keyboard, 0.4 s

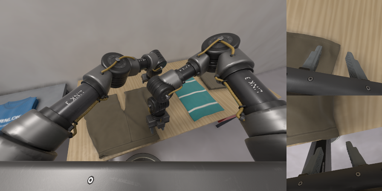R 80 549 182, 8 97 -24, 95 0 31, 53. L 30 531 560, -16 87 47, 95 1 31, 55. Base. Head 0 52. Camera 1459, 0 79 62, 100 0 0

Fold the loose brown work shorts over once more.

R> f32 s1 L> f32
